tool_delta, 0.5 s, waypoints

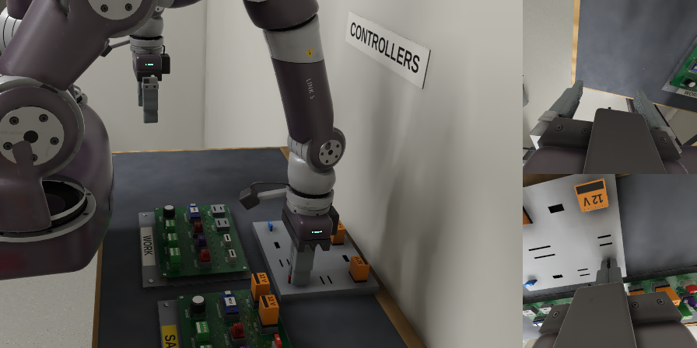R 93 511 707, -1 100 -1, 22 0 -98, 4. L -216 393 1106, -1 100 0, 29 0 -96, 94. Base. Camera 540, 3 43 90, 100 -7 0

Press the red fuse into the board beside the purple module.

R491493480500500517496 L500500500500500500500 B500500500
